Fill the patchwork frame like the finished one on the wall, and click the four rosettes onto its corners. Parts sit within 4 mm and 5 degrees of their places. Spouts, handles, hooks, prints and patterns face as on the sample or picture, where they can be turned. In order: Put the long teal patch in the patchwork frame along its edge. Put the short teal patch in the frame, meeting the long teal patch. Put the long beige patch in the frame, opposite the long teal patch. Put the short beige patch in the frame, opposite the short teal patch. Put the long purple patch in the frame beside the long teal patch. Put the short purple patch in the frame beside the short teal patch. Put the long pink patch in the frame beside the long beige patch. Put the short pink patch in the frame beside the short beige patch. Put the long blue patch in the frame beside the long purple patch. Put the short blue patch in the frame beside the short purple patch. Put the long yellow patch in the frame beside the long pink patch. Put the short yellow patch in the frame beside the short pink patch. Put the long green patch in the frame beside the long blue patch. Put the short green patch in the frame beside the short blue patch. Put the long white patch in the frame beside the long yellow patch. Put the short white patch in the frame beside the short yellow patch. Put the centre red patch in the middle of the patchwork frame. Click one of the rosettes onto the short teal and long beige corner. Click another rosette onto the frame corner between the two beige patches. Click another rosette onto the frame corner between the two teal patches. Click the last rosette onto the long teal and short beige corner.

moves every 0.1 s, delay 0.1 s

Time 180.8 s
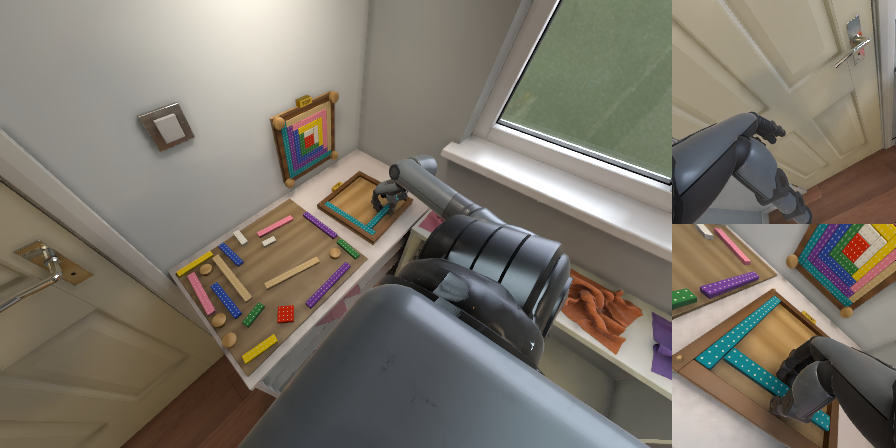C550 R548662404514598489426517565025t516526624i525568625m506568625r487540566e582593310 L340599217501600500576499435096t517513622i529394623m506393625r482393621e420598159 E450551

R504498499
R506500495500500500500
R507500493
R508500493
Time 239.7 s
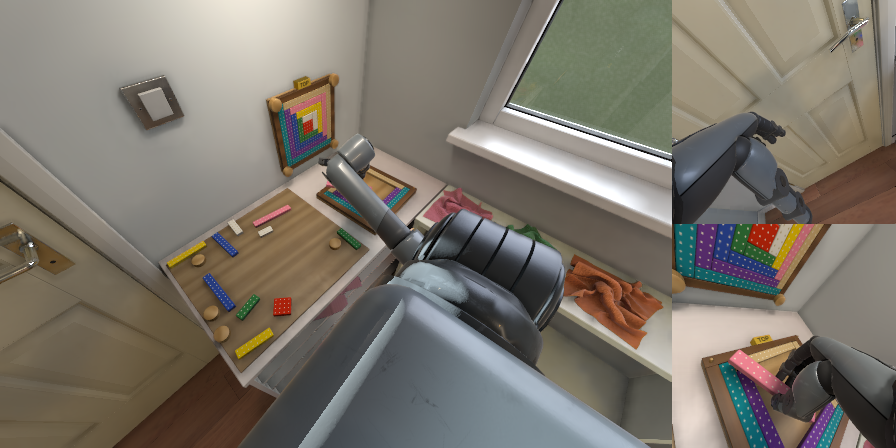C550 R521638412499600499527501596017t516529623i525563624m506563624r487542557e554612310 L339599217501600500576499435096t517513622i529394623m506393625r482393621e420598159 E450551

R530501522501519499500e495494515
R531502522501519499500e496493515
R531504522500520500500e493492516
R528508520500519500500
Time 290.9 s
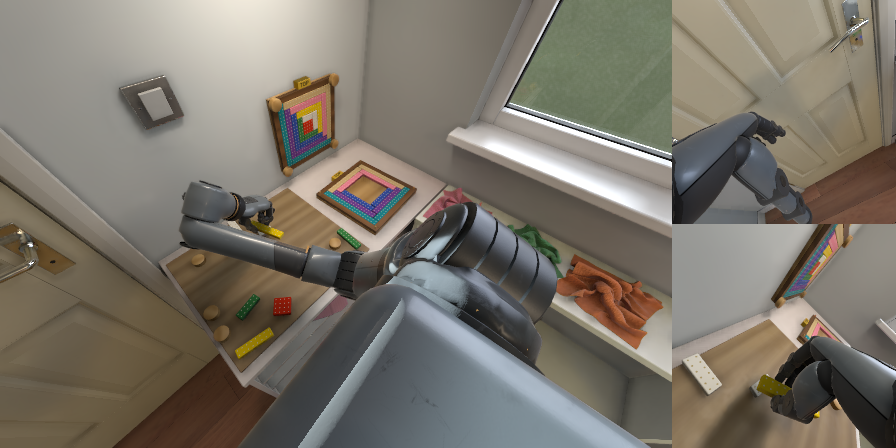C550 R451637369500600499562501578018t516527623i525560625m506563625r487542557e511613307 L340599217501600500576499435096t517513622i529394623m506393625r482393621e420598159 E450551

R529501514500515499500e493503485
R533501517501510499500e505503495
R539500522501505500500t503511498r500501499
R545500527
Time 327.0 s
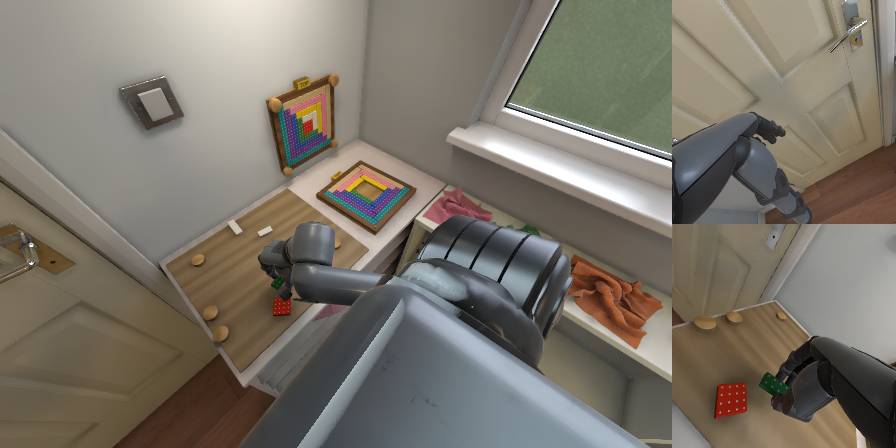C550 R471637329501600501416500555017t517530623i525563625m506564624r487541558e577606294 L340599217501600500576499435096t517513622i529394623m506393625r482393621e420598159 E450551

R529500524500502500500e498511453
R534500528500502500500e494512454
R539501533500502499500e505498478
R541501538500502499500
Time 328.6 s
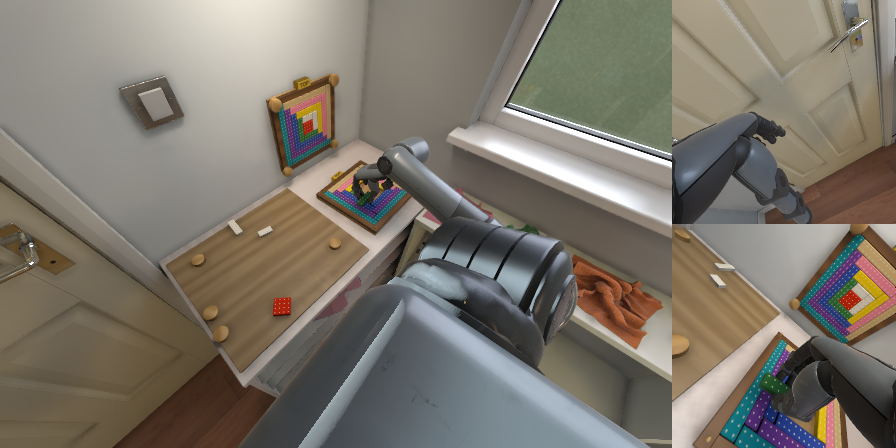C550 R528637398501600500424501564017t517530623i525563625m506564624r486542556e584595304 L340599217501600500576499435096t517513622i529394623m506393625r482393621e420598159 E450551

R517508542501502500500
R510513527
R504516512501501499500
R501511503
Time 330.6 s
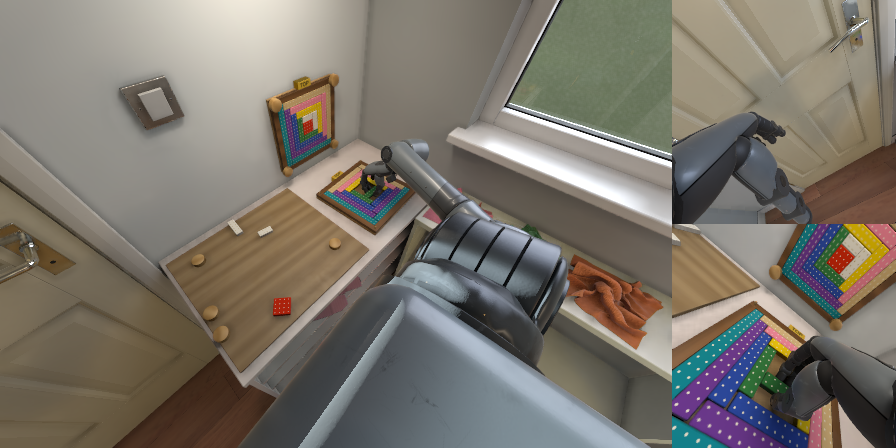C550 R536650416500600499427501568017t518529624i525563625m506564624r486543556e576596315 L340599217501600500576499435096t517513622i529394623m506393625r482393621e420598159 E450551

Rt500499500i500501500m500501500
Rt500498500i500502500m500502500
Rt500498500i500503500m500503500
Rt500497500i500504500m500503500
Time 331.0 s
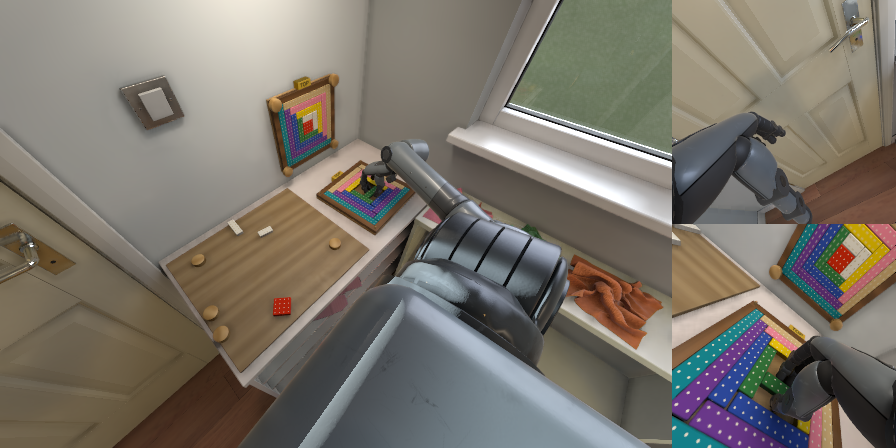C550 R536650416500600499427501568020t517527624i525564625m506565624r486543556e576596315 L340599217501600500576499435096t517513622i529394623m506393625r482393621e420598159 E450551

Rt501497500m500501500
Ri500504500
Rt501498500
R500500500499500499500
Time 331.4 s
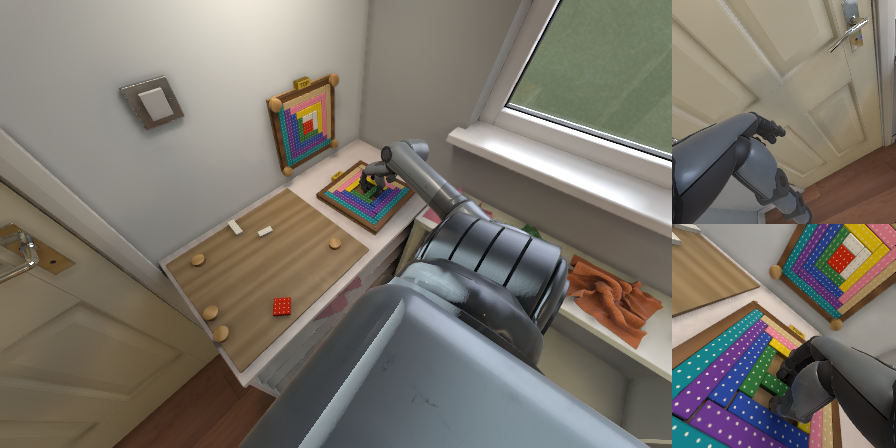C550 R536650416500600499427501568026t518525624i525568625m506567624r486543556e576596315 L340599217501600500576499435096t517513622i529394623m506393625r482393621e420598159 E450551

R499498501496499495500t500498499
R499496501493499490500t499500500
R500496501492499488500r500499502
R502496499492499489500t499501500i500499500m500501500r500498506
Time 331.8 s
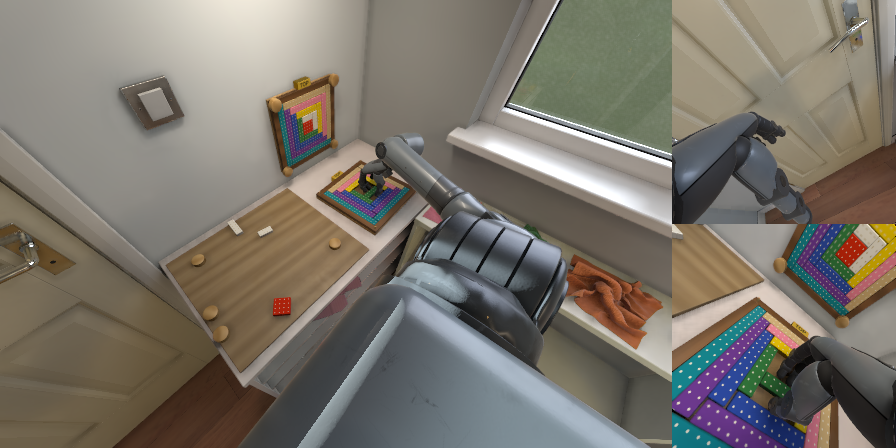C550 R536649415512599490427516567028t518524624i526570625m506567624r486543557e574592321 L340599217501600500576499435096t517513622i529394623m506393625r482393621e420598159 E450551

R505496496495499493500t499501500r500497506
R508498494t500501500r500498507
R509500492t500501500i500499500r500499505
R508500492
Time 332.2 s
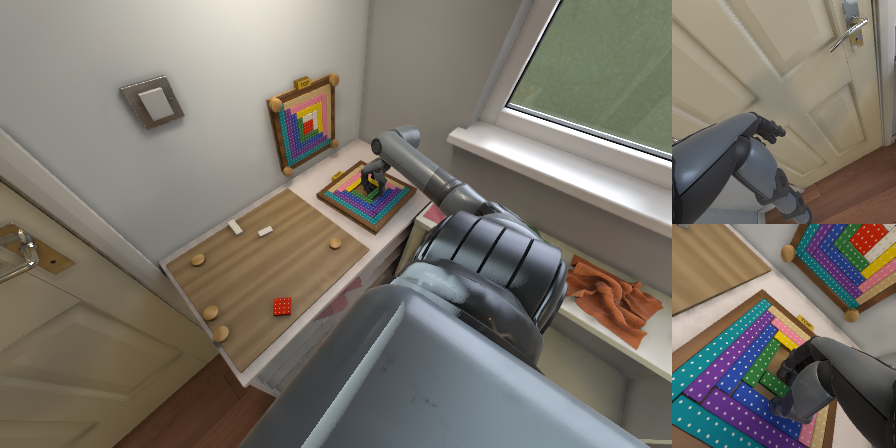C550 R539648413518597486428523565027t517525624i525569625m506568624r487540565e576591321 L340599217501600500576499435096t517513622i529394623m506393625r482393621e420598159 E450551

R506500494r500500502
R504500497
R503501498
R501501499
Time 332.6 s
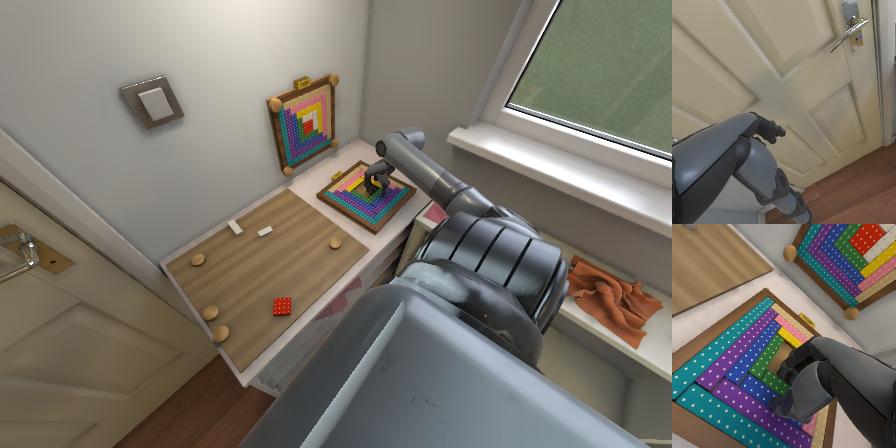C550 R541648411518597486428523565028t517525624i526570625m506569624r487540566e578591319 L340599217501600500576499435096t517513622i529394623m506393625r482393621e420598159 E450551

R499501501
R498501502
R498500502i500498500m500499501
hold
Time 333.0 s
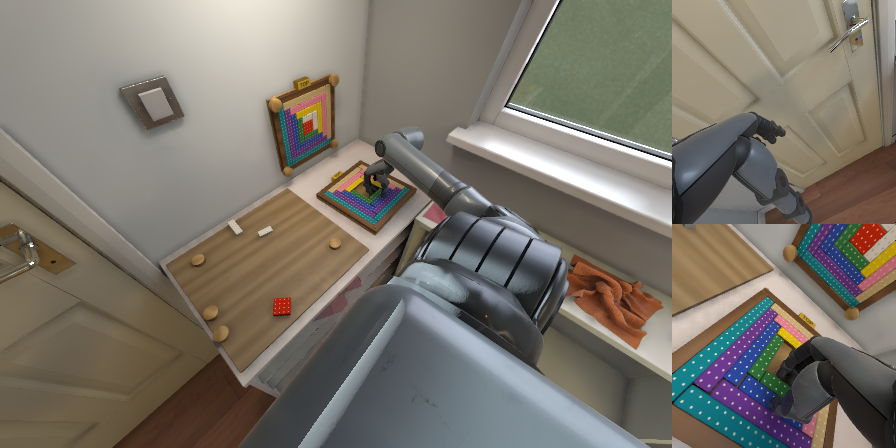C550 R540648412518597486428523565026t517525624i525568625m506568624r487540566e577591320 L340599217501600500576499435096t517513622i529394623m506393625r482393621e420598159 E450551

hold
Ri500501500
R500498500
R498491500500501500500
R495484498500504501500
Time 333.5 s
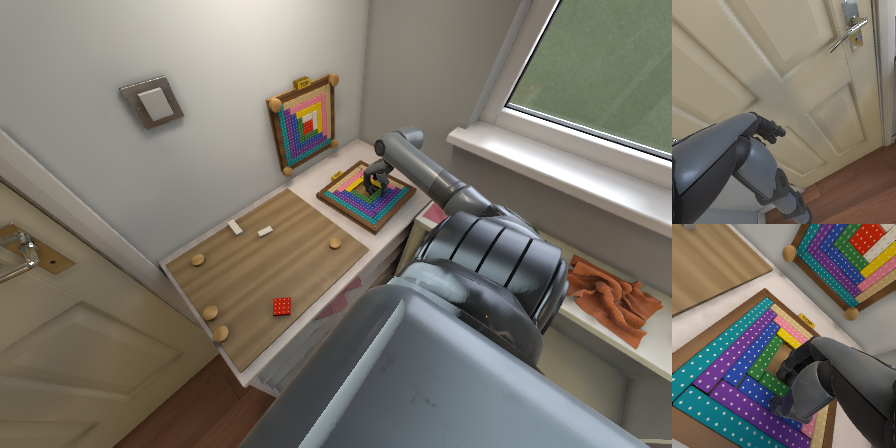C550 R540646412518597486428523566026t517525624i525568625m506568625r487540566e577590320 L340599217501600500576499435096t517513622i529394623m506393625r482393621e420598159 E450551

R482483493501510501500
R469486489501515502500t500499500i500501500m500502500
R461490487501517502500
R458494486501517502500
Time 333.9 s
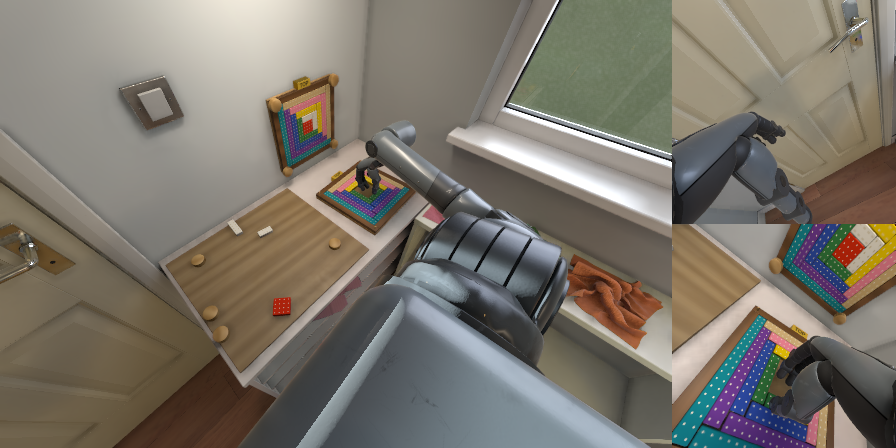C550 R528640408513598484442520579028t517525624i526569625m506569625r487540566e576593318 L340599217501600500576499435096t517513622i529394623m506393625r482393621e420598159 E450551

R457497485501518502500
R458499485502518502500
R458500485502518502500
R458500485502518502500
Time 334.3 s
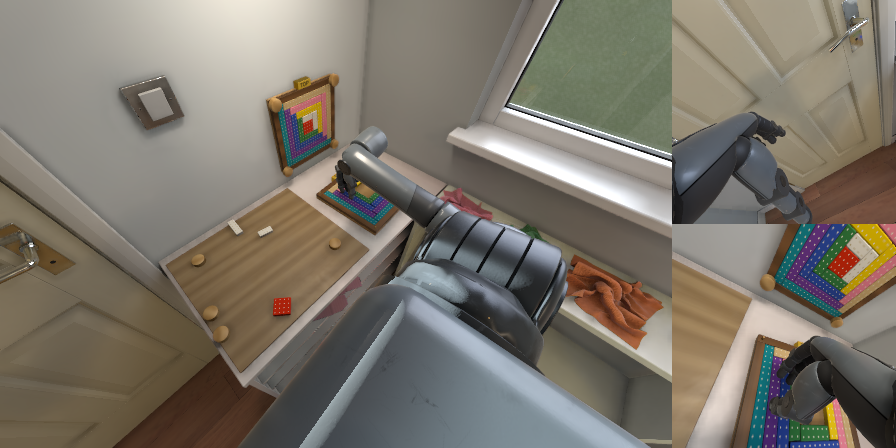C550 R509640402505599484464517592029t517524624i526569625m506570625r487540566e570600316 L340599217501600500576499435096t517513622i529394623m506393625r482393621e420598159 E450551

R458500485502518501500
R458500485502517501500
R457500485502518501500
R458499485502518501500
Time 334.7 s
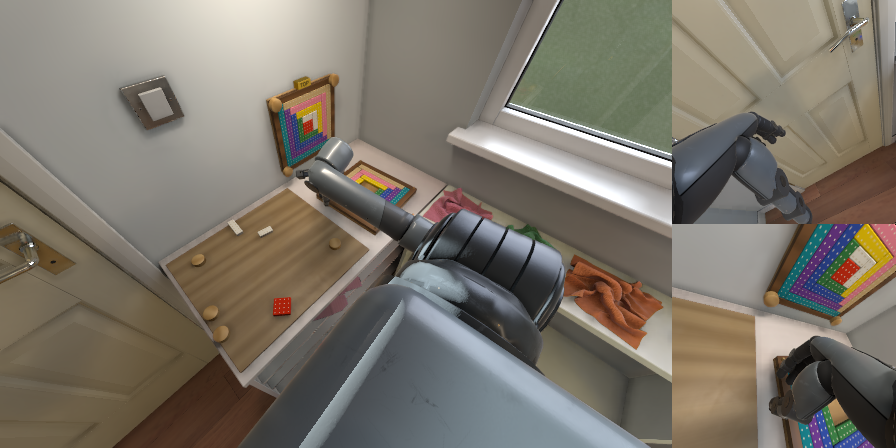C550 R491640396500599487490513599029t517524624i526569625m506570625r487540566e558606317 L340599217501600500576499435096t517513622i529394623m506393625r482393621e420598159 E450551

R458499485503518501500
R458500485503518501500
R458500485503517500500
R458500485502517500500
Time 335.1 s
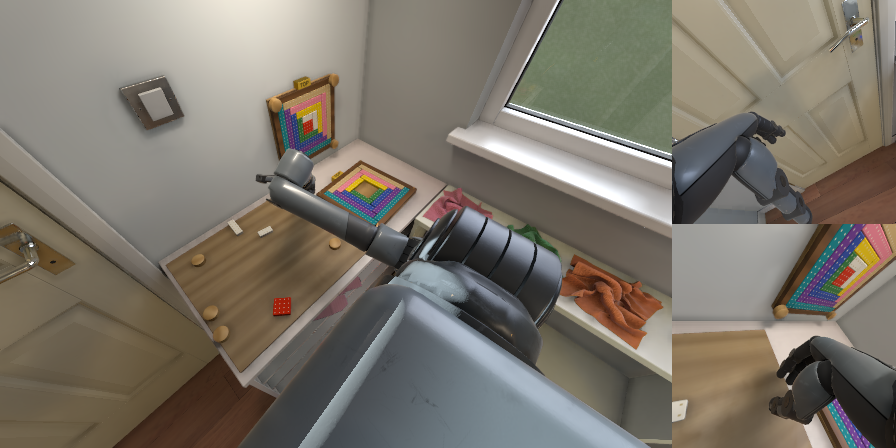C550 R472640390496600492517509598029t517524624i526569625m506570625r487540566e541611318 L340599217501600500576499435096t517513622i529394623m506393625r482393621e420598159 E450551

R457499485502518500500
R458499485503518500500
R458499485503517500500
R458500484503517500500
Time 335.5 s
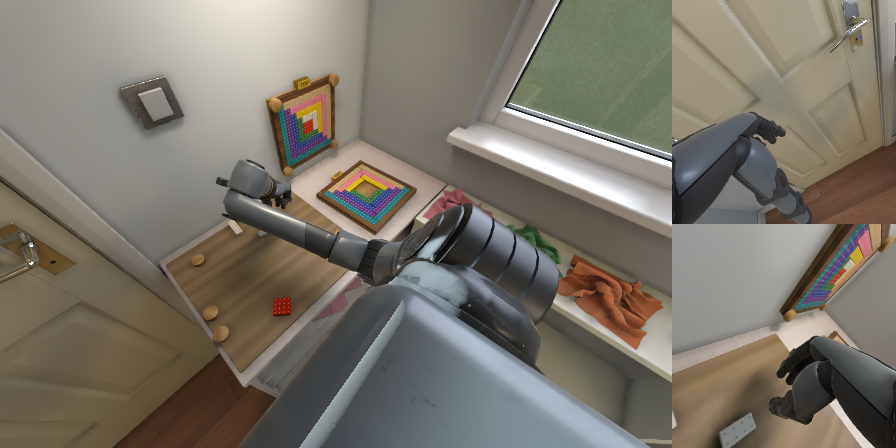C550 R453640384494600497543506590029t517524624i526569625m506570625r487540566e521611317 L340599217501600500576499435096t517513622i529394623m506393625r482393621e420598159 E450551

R458500485503518500500
R458501485503518500500
R459503486502517499500
R462505487502516499500
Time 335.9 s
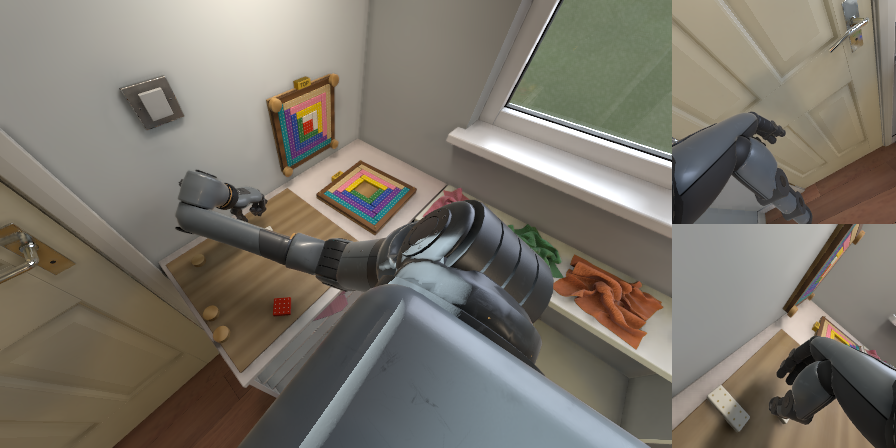C550 R437640379494600501563503578029t517524624i526569625m506570625r487540566e505607315 L340599217501600500576499435096t517513622i529394623m506393625r482393621e420598159 E450551

R472507490502512499500
R484509494502508500500
R494507498
R499504499
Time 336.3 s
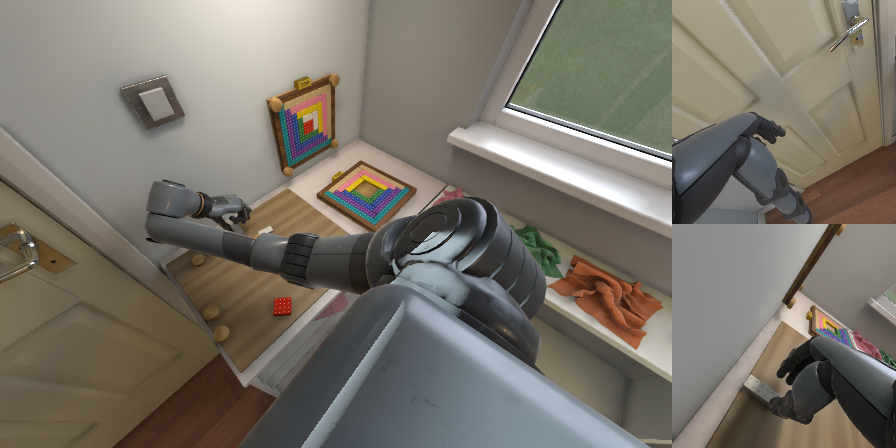C550 R426644375496600505575500566029t517524624i526569625m506570625r487540566e488598313 L340599217501600500576499435096t517513622i529394623m506393625r482393621e420598159 E450551

hold
R500501500
hold
hold
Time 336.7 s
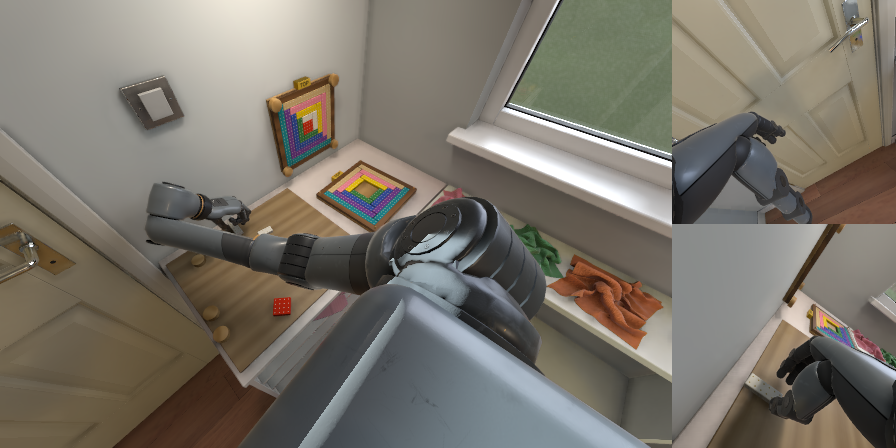C550 R426644375495600505575500567029t517524624i526569625m506570625r487540566e488599313 L340599217501600500576499435096t517513622i529394623m506393625r482393621e420598159 E450551

hold
R499503502500501500500
R498506503
R497506503
R498507502499500500500
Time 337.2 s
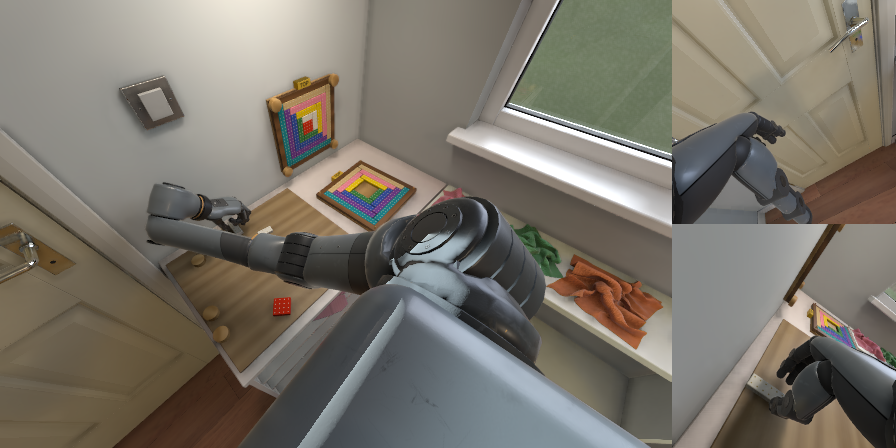C550 R426646376496600505575500566029t517524624i526569625m506570625r487540566e487598313 L340599217501600500576499435096t517513622i529394623m506393625r482393621e420598159 E450551

R499509501
R501511500
R499509500
R501501501t500501500i500499500m500498500
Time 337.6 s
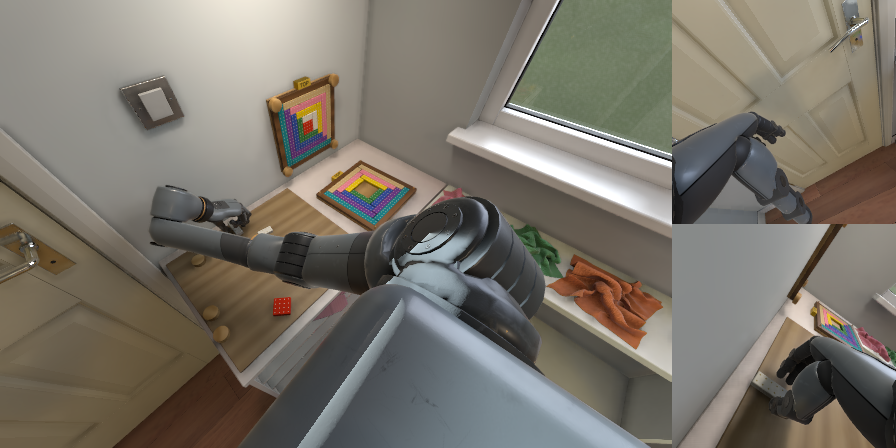C550 R425648376494600504575501566029t517524624i526569625m506570625r487540566e487597313 L340599217501600500576499435096t517513622i529394623m506393625r482393621e420598159 E450551

R500500500
hold
hold
hold
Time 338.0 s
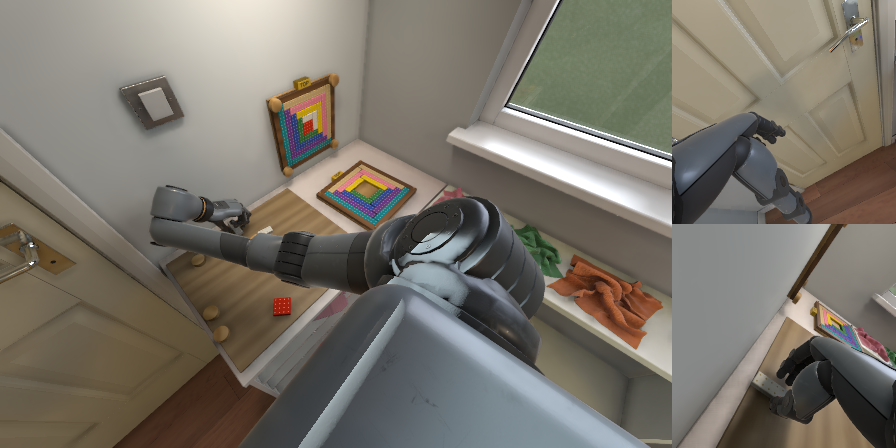C550 R425649376494600504575501566027t517525624i525569625m506568625r487540566e487597313 L340599217501600500576499435096t517513622i529394623m506393625r482393621e420598159 E450551

Rt500499500i500501500m500501500
hold
R500499500500500500500
R500497500
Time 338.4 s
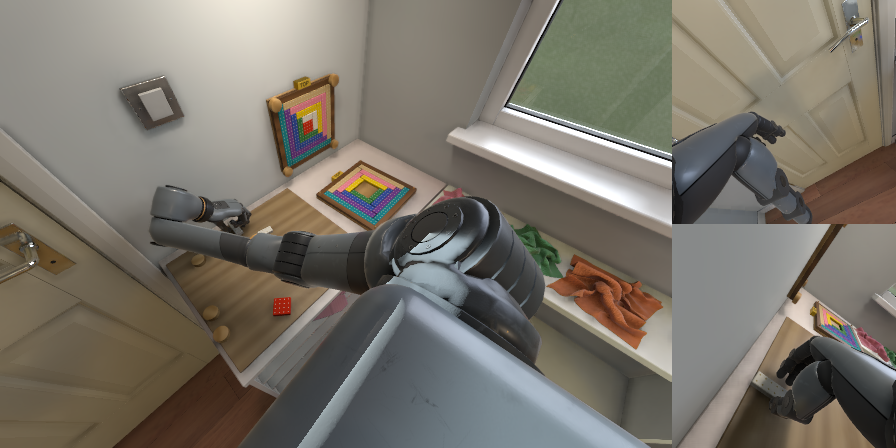C550 R425648376495600504575501566028t517524624i526569625m506569625r487540566e486597313 L340599217501600500576499435096t517513622i529394623m506393625r482393621e420598159 E450551

R500494500
R500491500
R501491500
hold
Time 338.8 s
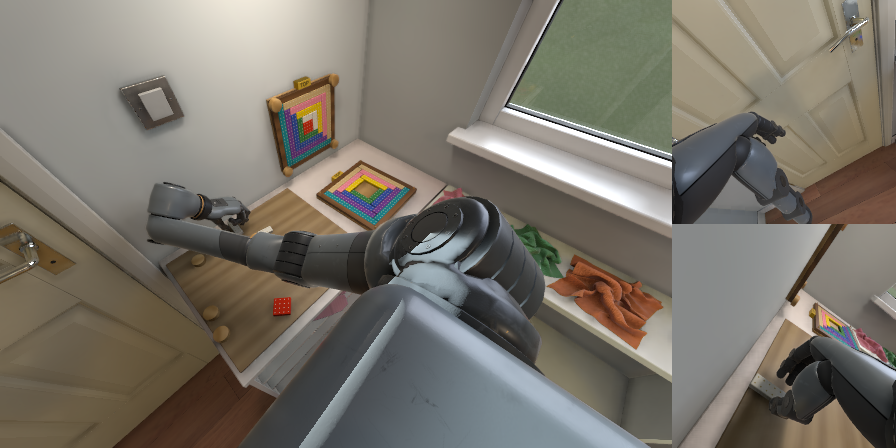C550 R425645376495600504575501566028t517524624i526569625m506569625r487540566e487597313 L340599217501600500576499435096t517513622i529394623m506393625r482393621e420598159 E450551

hold
hold
R501498498
R503496496500500499500
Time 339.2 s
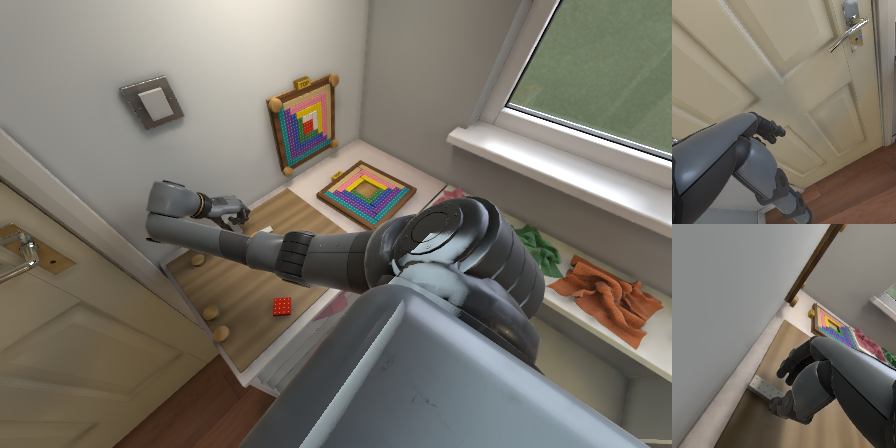C550 R425645376495600504575501566028t517524624i526569625m506569625r487540566e487597313 L340599217501600500576499435096t517513622i529394623m506393625r482393621e420598159 E450551

hold
R501500498
hold
R500501500
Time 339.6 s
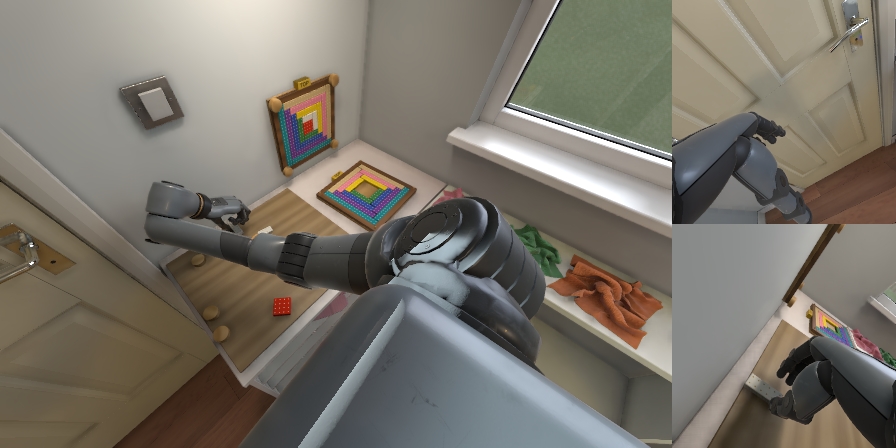C550 R426644375496600504575500566028t517524624i526569625m506569625r487540566e488598313 L340599217501600500576499435096t517513622i529394623m506393625r482393621e420598159 E450551

hold
hold
hold
R499503502
R497506503
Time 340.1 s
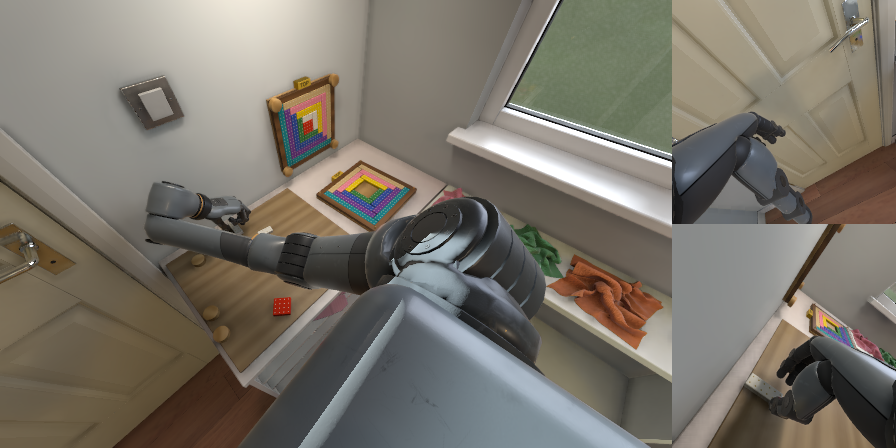C550 R426645376496600504575500566028t517524624i526569625m506569625r487540566e487598313 L340599217501600500576499435096t517513622i529394623m506393625r482393621e420598159 E450551

R497507503
R499507502
R500510501
R499511500
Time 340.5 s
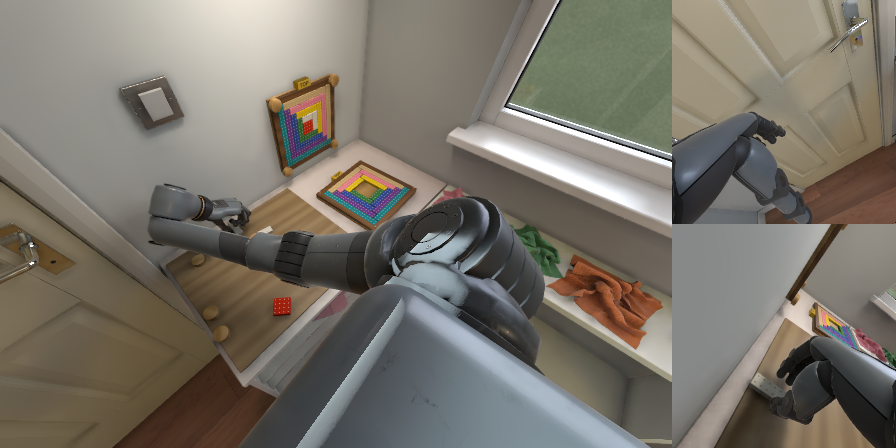C550 R425648376495600505575501566028t517524624i526569625m506569625r487540566e487597313 L340599217501600500576499435096t517513622i529394623m506393625r482393621e420598159 E450551

R500510500
R500507500t500504500i500496500m500496500
R500504500t500506500i499494500m500494500
Rm500493500
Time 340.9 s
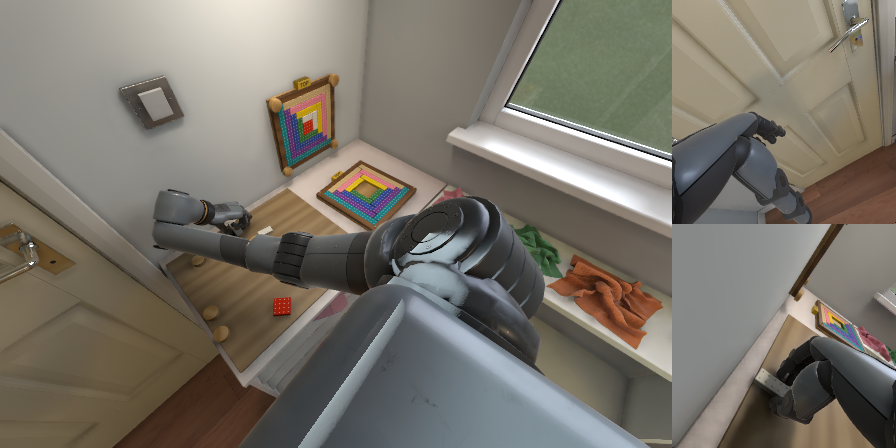C550 R425652376495600505575501566023t517527624i525567625m506566625r487540566e486597312 L340599217501600500576499435096t517513622i529394623m506393625r482393621e420598159 E450551

R500501500t500505500i499494500m500493500
Rt500500499i500498499m500496499
Rt500505498i500497499
R500502500499501500500t501510497i500496498m500496497r500500498
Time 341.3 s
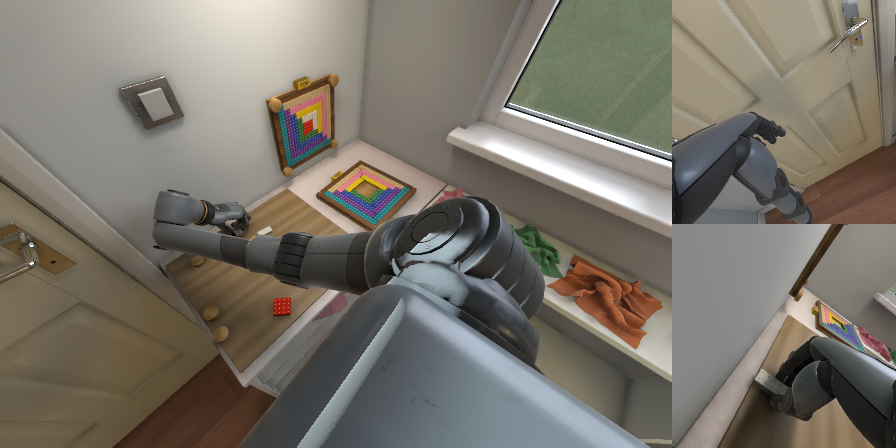C550 R425652376496600505575500566019t517527624i525563625m506562625r487540566e486597312 L340599217501600500576499435096t517513622i529394623m506393625r482393621e420598159 E450551

Rt501513497i500495498m500495497r500500497
hold
R500499500i500495499r500500497
R500490500r500500497
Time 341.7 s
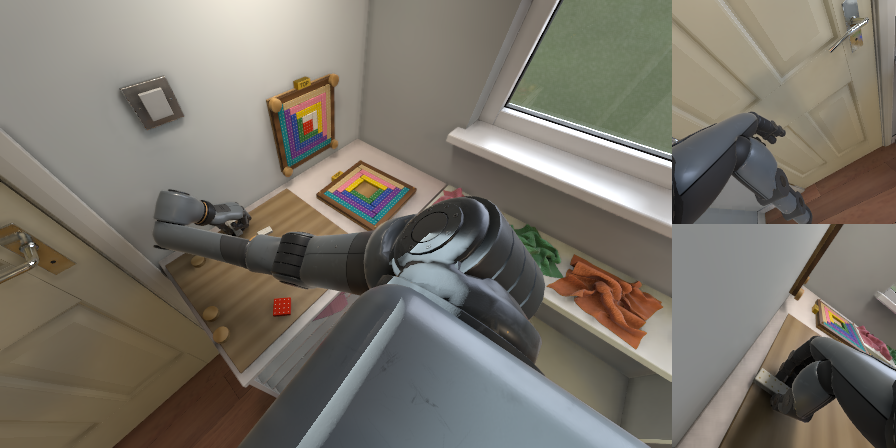C550 R425652376495600504575501566017t517529623i525563624m506562624r487540563e486597312 L340599217501600500576499435096t517513622i529394623m506393625r482393621e420598159 E450551

R502480500
R514473497r500500497
R529472494500499499500
R543479492500498500500
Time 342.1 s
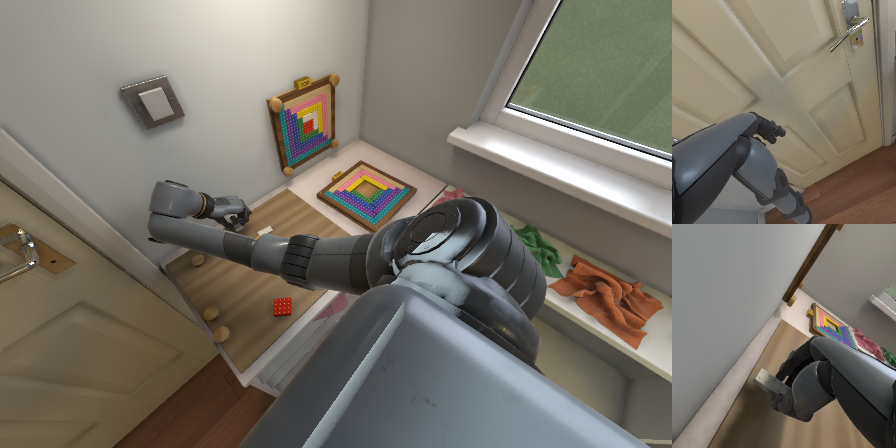C550 R429643375495600504575501566017t517529623i525563625m506562624r487540560e489599313 L340599217501600500576499435096t517513622i529394623m506393625r482393621e420598159 E450551

R552488490499498500500r500501498
R556494491499498499500
R556497493500498499500e544524483
R557500495r500501499e543520481
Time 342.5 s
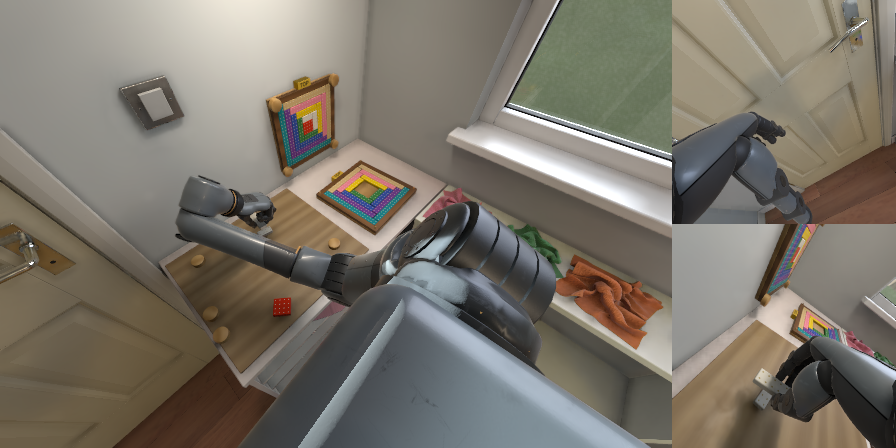C550 R454637371495600504572501569017t517529623i525563625m506562624r487541558e512614307 L340599217501600500576499435096t517513622i529394623m506393625r482393621e420598159 E450551

R557501498500499500500
R557501503500498499500
R556501507500498499500r500501499
R555501513
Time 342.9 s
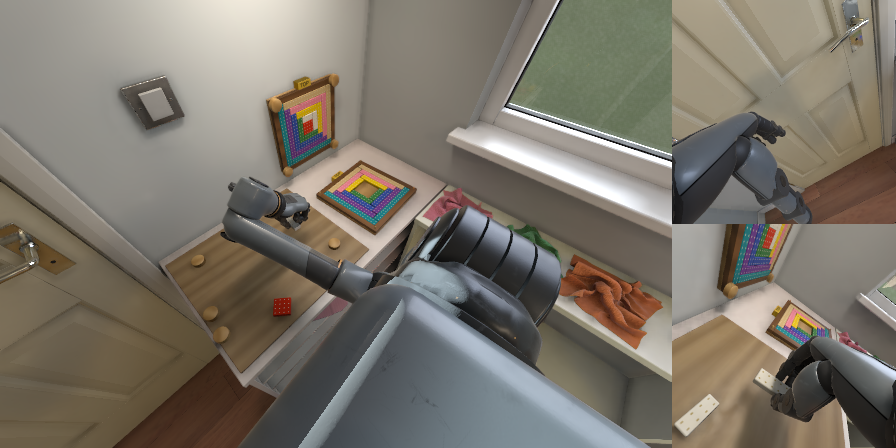C550 R478638371495600505571500571017t517529623i525563625m506562624r487542557e531619301 L340599217501600500576499435096t517513622i529394623m506393625r482393621e420598159 E450551

R553501518500499500500
R550501523500498500500e536496500
R547501528500498500500e532494504
R545501533500498500500e526493506
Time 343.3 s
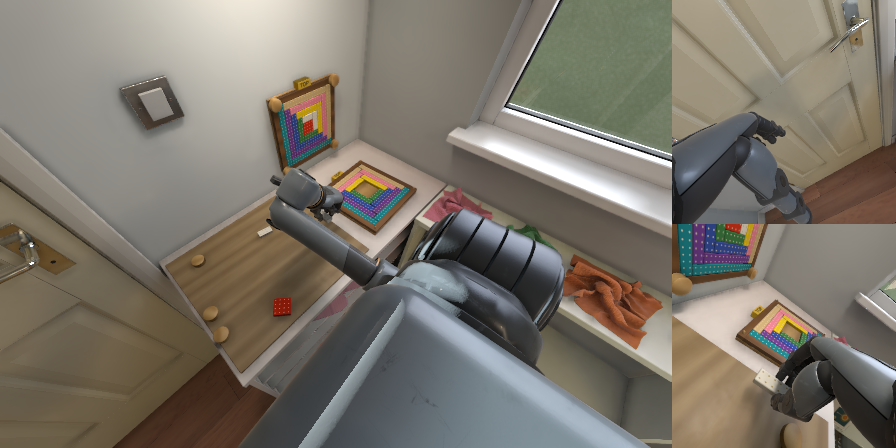C550 R501638381494600505569501573017t517529623i525563625m506562624r486543557e547618300 L340599217501600500576499435096t517513622i529394623m506393625r482393621e420598159 E450551

R542501537e521492509
R539500540501499499500
R537501541501498499500
R536502543501498500500
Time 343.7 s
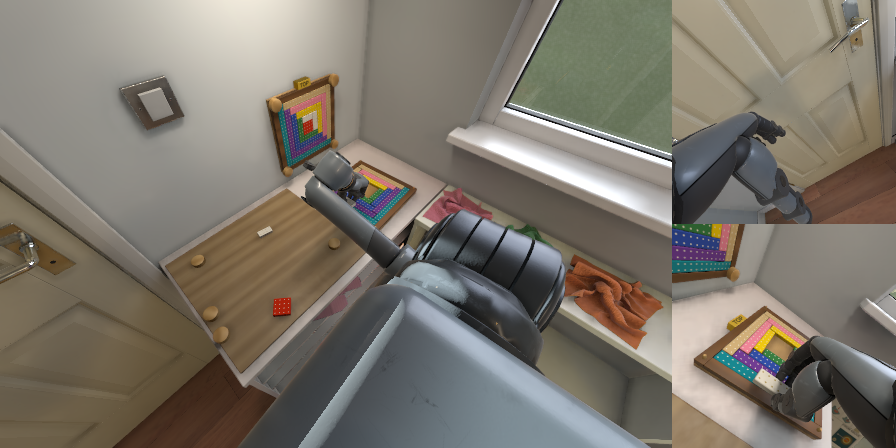C550 R519638397495600504567500574017t517529623i525563625m506562624r486543557e554614305 L340599217501600500576499435096t517513622i529394623m506393625r482393621e420598159 E450551

R534503544
R530506543500499500500e507488521
R526509538501498500500e505488519
R517513525e502493510
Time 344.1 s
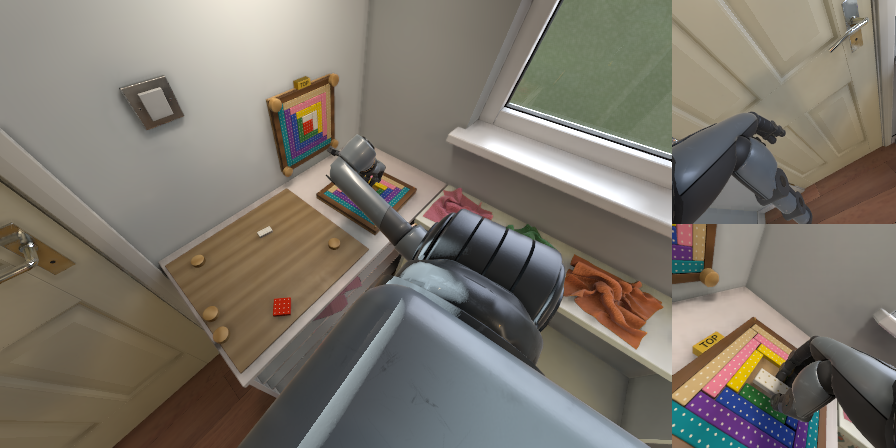C550 R533640415494600504565500576017t517529623i525563625m506562624r486543557e557609313 L340599217501600500576499435096t517513622i529394623m506393625r482393621e420598159 E450551

R507515511
R501511503
R499505500
R499502500500500500500
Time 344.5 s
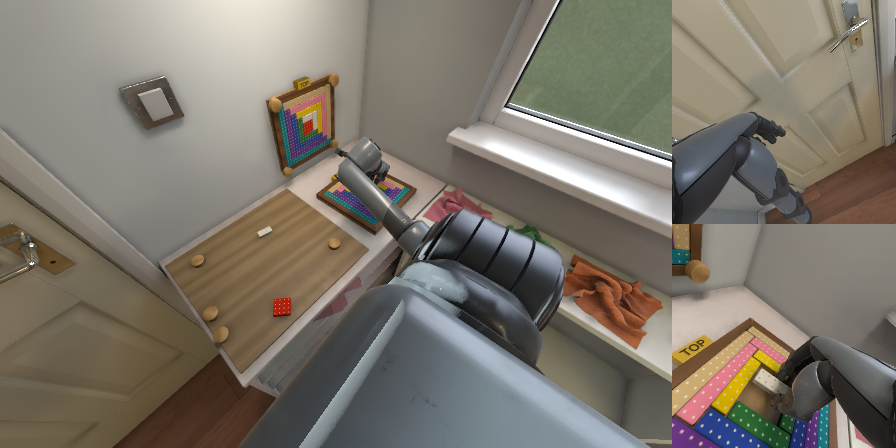C550 R534645418494600505565500576017t517529623i525563625m506562624r486543557e557609314 L340599217501600500576499435096t517513622i529394623m506393625r482393621e420598159 E450551

R500502500
hold
hold
hold
R500502500501499502500
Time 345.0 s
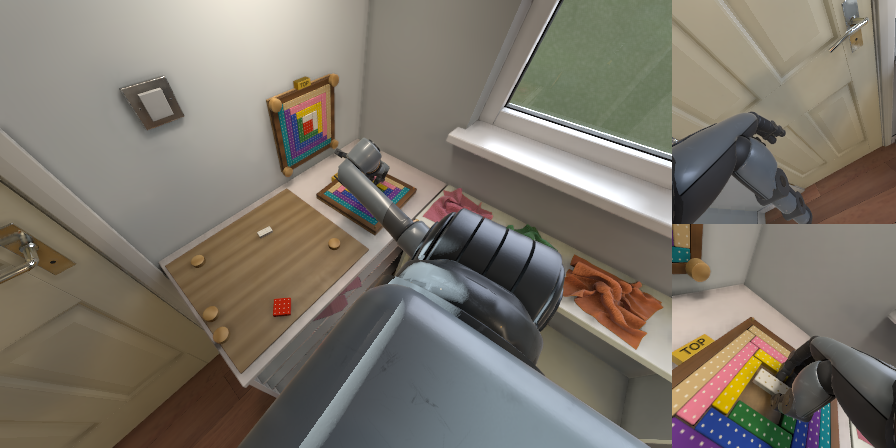C550 R534645418494600505565500576017t517529623i525563625m506562624r486543557e557609314 L340599217501600500576499435096t517513622i529394623m506393625r482393621e420598159 E450551

R500505500501498503500
R500507500501499502500
R500507500
R500506500
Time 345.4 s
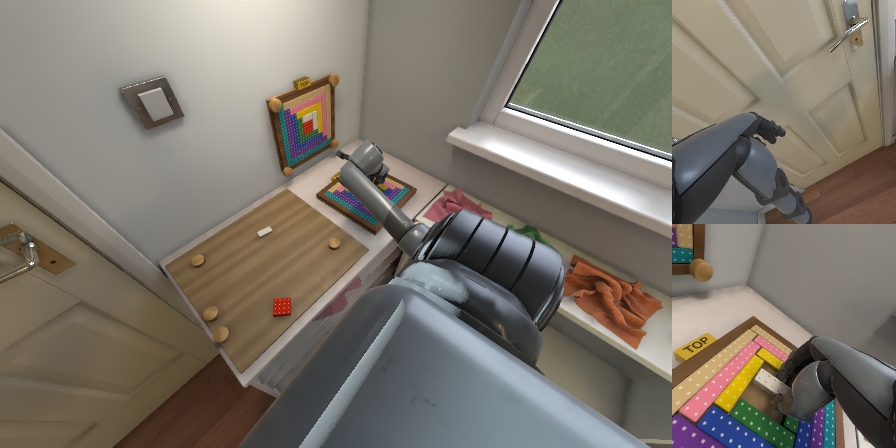C550 R534648418491599506564501577017t517529623i525563625m506562624r486543557e557609312 L340599217501600500576499435096t517513622i529394623m506393625r482393621e420598159 E450551

R500504500
R500503500
R500503500t501508498i500496499m500496499
Rt500503500i500499500m500499500
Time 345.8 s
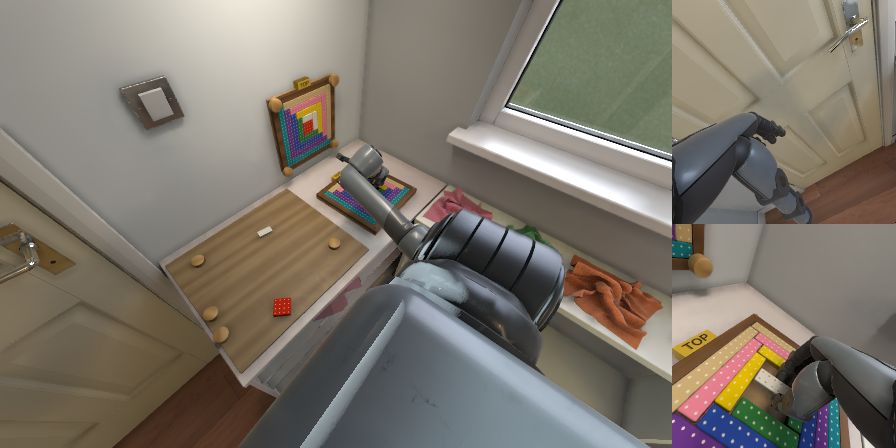C550 R534649418491599506564501577017t517529623i525563625m506562624r486543557e557610312 L340599217501600500576499435096t517513622i529394623m506393625r482393621e420598159 E450551

Rt500499500i500501500m500501500
Rt500499500i500501500m500501500
Rt500498500i500502500m500502500
Rt500498500i500503500m500503500
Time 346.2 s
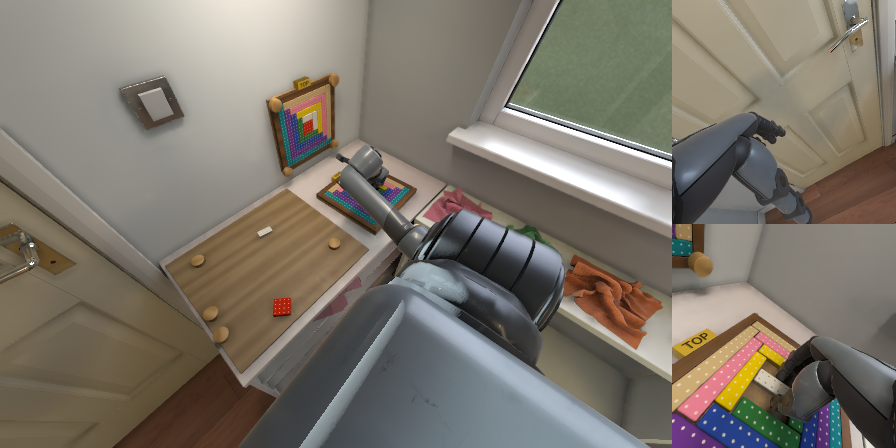C550 R534650418491599506564501577020t517527624i525564625m506564625r486543557e557610312 L340599217501600500576499435096t517513622i529394623m506393625r482393621e420598159 E450551

Rt500497500
Rt500499500m500503500
Rm500503500
hold
R500500500501500499500
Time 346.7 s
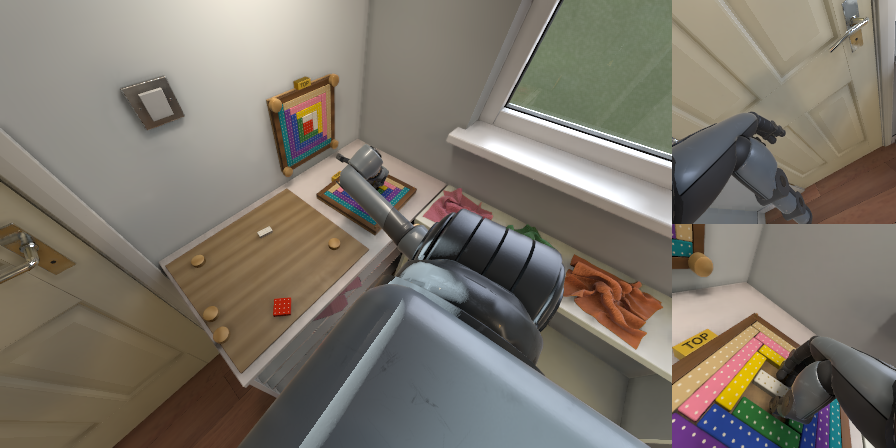C550 R534649418491599506564500577025t517525624i525567625m506567624r486543557e557610312 L340599217501600500576499435096t517513622i529394623m506393625r482393621e420598159 E450551

R497499501504501493500
R494497502508503486500i500501500r500499502
R493496502510504482500r500499505
R493496502510503483500r500499505
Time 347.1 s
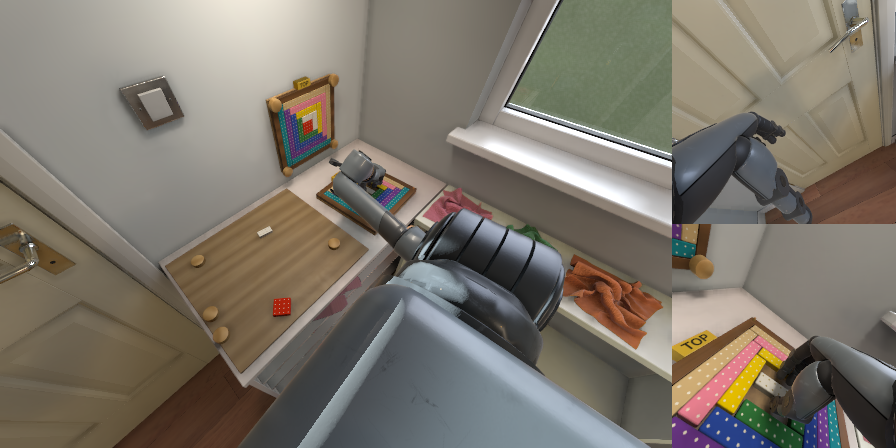C550 R533649419506599514565485575026t517525624i525568625m506568624r487542557e556610312 L340599217501600500576499435096t517513622i529394623m506393625r482393621e420598159 E450551

R497498503506502490500r500499505
R501500504r500499505
R505500506r500499505
R507500507
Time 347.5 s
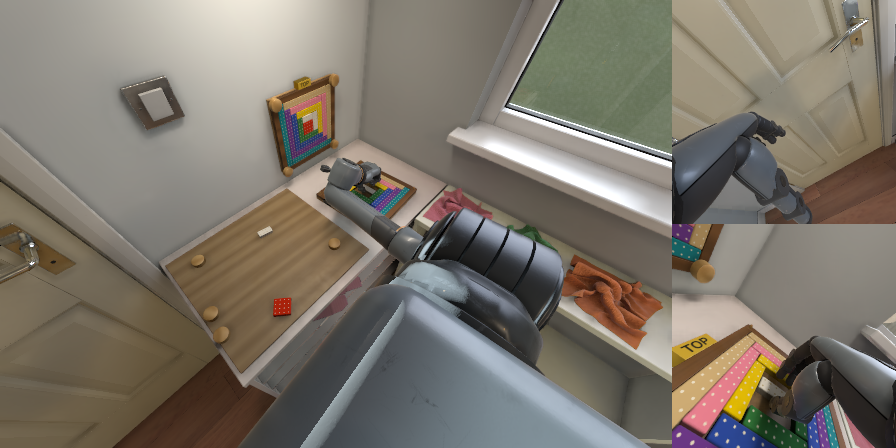C550 R533648421519596520564472572026t517525624i525568625m506568624r487540565e553610315 L340599217501600500576499435096t517513622i529394623m506393625r482393621e420598159 E450551

R507500508
R507500508
R506499507
R504500504
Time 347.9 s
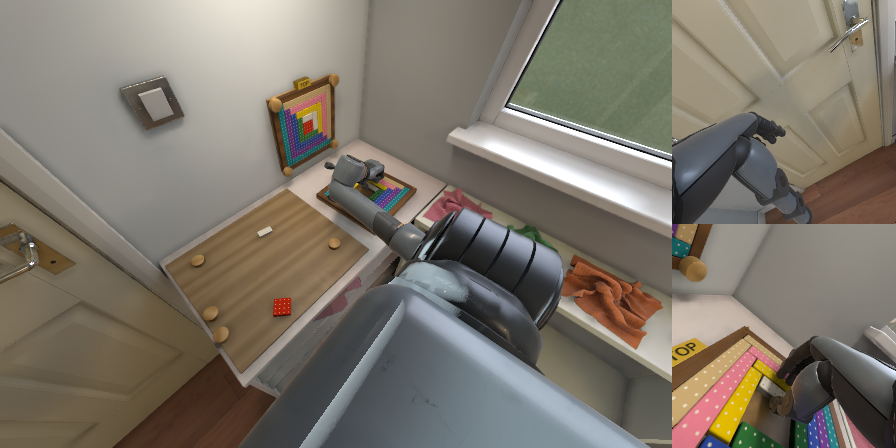C550 R536648424519596520564472572026t517525624i525568625m506568624r487540567e553609316 L340599217501600500576499435096t517513622i529394623m506393625r482393621e420598159 E450551

R502500502
hold
R498500498
R497500496
